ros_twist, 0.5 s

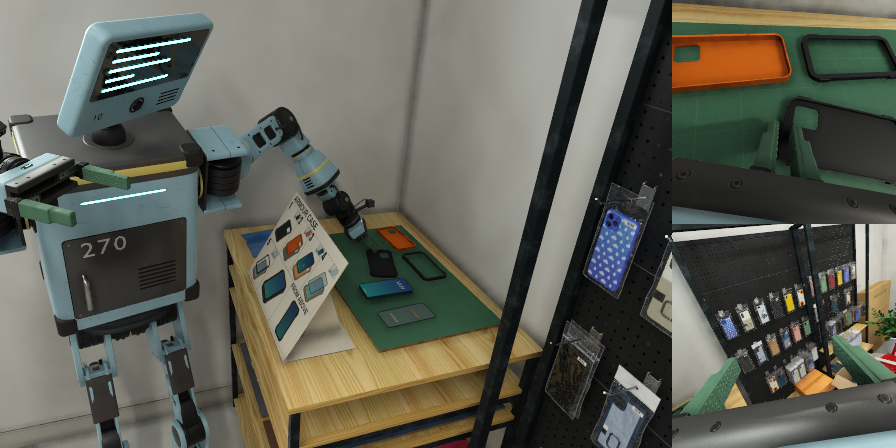R 451 -103 567, 74 67 -7, 67 -74 -3, 110. L 0 796 28, 33 57 -75, 86 -51 0, 14. Base. Camera 1180 -206 884, -73 52 -45, 55 83 6

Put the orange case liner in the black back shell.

right_twist: {linear: {x: 0.000, y: 0.000, z: 0.000}, angular: {x: 0.00, y: 0.00, z: 0.00}}
right_gripper: {position: 0.110}
left_twist: {linear: {x: 0.006, y: 0.014, z: 0.055}, angular: {x: -0.03, y: 0.01, z: 0.04}}
left_gripper: {position: 0.015}
cmd_vel: {linear: {x: 0.000, y: 0.000}, angular: {z: 0.000}}
